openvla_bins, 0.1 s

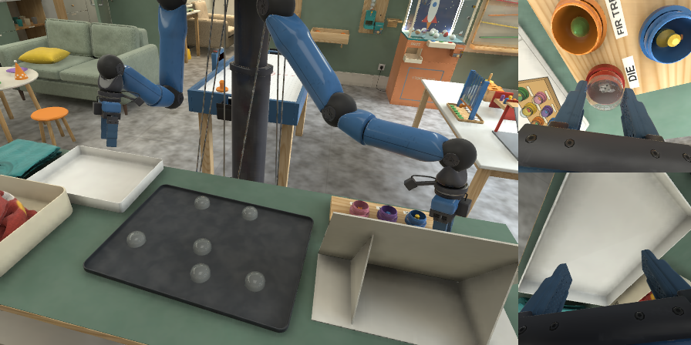R -486 -108 1027, -16 95 28, 55 32 -77, 94. L 466 160 814, 9 90 43, 68 -37 63, 47. Base. Camera 625, 4 -84 -55

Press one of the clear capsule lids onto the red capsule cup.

128 128 128 128 128 128 255 128 128 127 128 128 128 154 128 128 128
